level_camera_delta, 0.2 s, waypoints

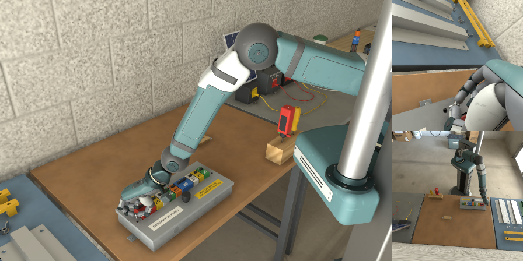R -160 720 735, 0 100 0, -99 0 12, 1, tips 17 35 106, 18 57 108, 6 44 69. Base. Camera 1588, 1 50 86, 100 -2 0

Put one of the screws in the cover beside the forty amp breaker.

R504507499500500500499t500502499i500499499m500501500 B500500500
